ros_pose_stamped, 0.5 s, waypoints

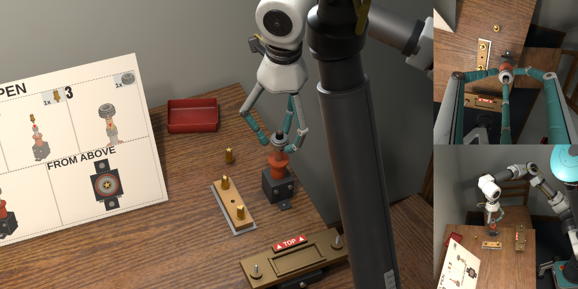R 644 -176 159, 0 1 -100, -46 -89 0, 38, tips 0 -25 200, 22 12 200, -22 13 200. Base. Camera -86 353 1134, 59 -32 -74, -51 -86 -4
pose: {position: {x: 0.6444, y: -0.1765, z: 0.1589}, orientation: {x: -0.972, y: 0.234, z: 0.002, w: 0.002}}
gripper: {position: 0.0376}
thumb: {thumb_x: 0.0000, thumb_y: -0.0255, thumb_z: 0.1995}
index: {index_x: 0.0218, index_y: 0.0125, index_z: 0.1996}
middle: {middle_x: -0.0216, middle_y: 0.0125, middle_z: 0.1998}
base: {forward: 0.0000, left: 0.0000, turn_left: 0.000}

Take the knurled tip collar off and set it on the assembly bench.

pose: {position: {x: 0.6445, y: -0.1765, z: 0.1599}, orientation: {x: -0.685, y: 0.728, z: 0.003, w: 0.000}}
thumb: {thumb_x: 0.0000, thumb_y: -0.0249, thumb_z: 0.1995}
index: {index_x: 0.0214, index_y: 0.0125, index_z: 0.1995}
middle: {middle_x: -0.0218, middle_y: 0.0126, middle_z: 0.1998}
base: {forward: 0.0000, left: -0.0001, turn_left: 0.000}
